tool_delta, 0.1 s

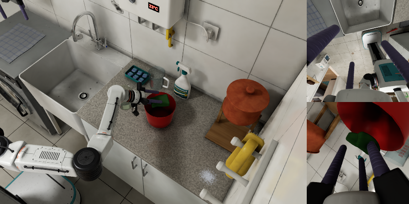R 23 1149 849, 83 50 26, -49 87 -9, 57. L -705 841 1179, 0 100 0, 82 0 -58, 116. Camera 1344, 0 81 59, 100 0 0

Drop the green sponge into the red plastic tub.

R501514508500500500499 L500500500500500500500
